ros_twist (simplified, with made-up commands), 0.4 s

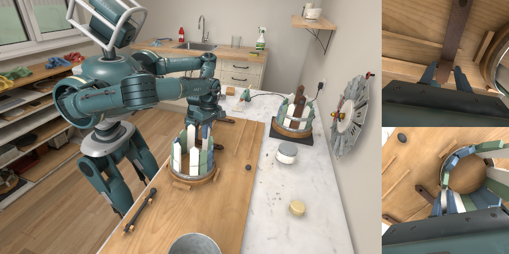R 438 2 1014, 0 0 -100, -44 -90 0, 7. L 347 111 906, 0 0 -100, 0 -100 0, 43. Base. Camera 637 -705 1501, -30 80 -53, 93 36 2

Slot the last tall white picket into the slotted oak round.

right_twist: {linear: {x: 0.001, y: -0.001, z: -0.021}, angular: {x: 0.00, y: 0.00, z: 0.00}}
right_gripper: {position: 0.000}
left_twist: {linear: {x: 0.000, y: 0.000, z: -0.021}, angular: {x: 0.00, y: 0.00, z: 0.00}}
left_gripper: {position: 0.043}
cmd_vel: {linear: {x: 0.000, y: 0.000}, angular: {z: 0.000}}
